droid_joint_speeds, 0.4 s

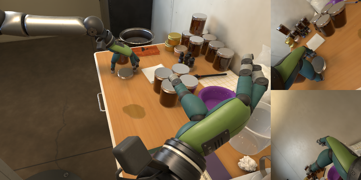R joints -7 42 -11 100 26 24 89, 539 -277 1000, 55 83 9, 75 -54 38, 96, tips 15 -12 123, 21 106 124, 4 106 125, -13 107 122, -28 104 102. L joints 22 19 -33 78 21 -51 10, 586 153 710, 0 0 -100, -96 30 0, 83, tips 15 2 124, 20 -95 127, 4 -96 125, -12 -97 122, -27 -94 108. Camera 314 -427 1181, 36 64 -68, 87 -49 1

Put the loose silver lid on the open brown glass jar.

[0.00, 0.00, 0.00, 0.00, 0.00, 0.00, 0.00, 0.00, 0.000, 0.000, 0.000, 0.000, 0.000, 0.000, 0.000, 0.000, 0.000, 0.000, 0.000, 0.000, 0.000, 0.000, 0.000, 0.00, -0.01, 0.00, -0.03, -0.01, 0.03, 0.00, 0.14, 0.000, -0.013, 0.003, 0.000, -0.007, 0.003, 0.000, 0.002, 0.000, 0.000, 0.000, 0.000, 0.000, 0.000, 0.000]
